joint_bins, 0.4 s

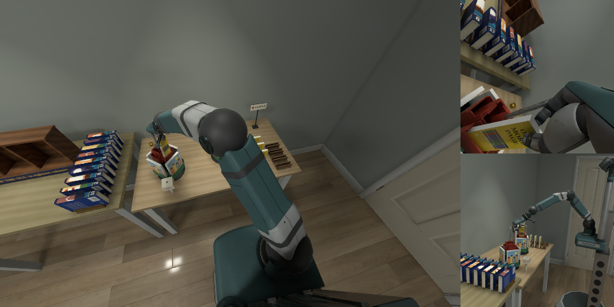R joints -37 37 84 12 -24, 625 418 322, 32 -7 -95, 56 82 13, 0, tips 16 36 124, 16 58 125, 7 45 63. Torso joints 646. Base. Head -9 50. Camera 16 161 873, 63 -10 -77, -16 -99 0

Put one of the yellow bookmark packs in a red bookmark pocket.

126 131 137 111 116 2 128 128 128 128 128 128 128 128 128 128 128 128 128 128 128
